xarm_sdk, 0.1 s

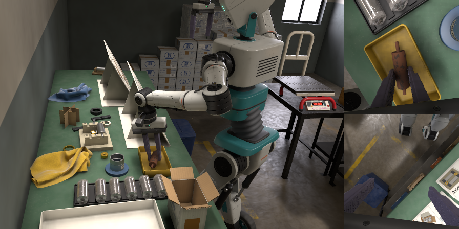R 420 -132 397, 0 0 -100, 0 100 0, 128. L 90 493 35, -17 -12 -98, 79 58 -21, 29. Base. Camera -694 1315 769, 59 -68 -43, -72 -68 9
right.set_servo_cartesian([420.4, -132.4, 397.0, 180.0, 0.0, 179.9])
right.set_gripper_position(850)
left.set_servo_cartesian([90.1, 493.1, 34.7, -167.7, -0.1, 126.4])
left.set_gripper_position(195)
base.move(0.0, 0.0, 0.0)

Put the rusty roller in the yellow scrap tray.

right.set_servo_cartesian([420.4, -132.8, 396.7, 180.0, 0.0, 179.9])
left.set_servo_cartesian([90.1, 493.0, 25.7, -167.8, -0.3, 126.4])
left.set_gripper_position(4)
base.move(-0.1, 0.0, 0.0)
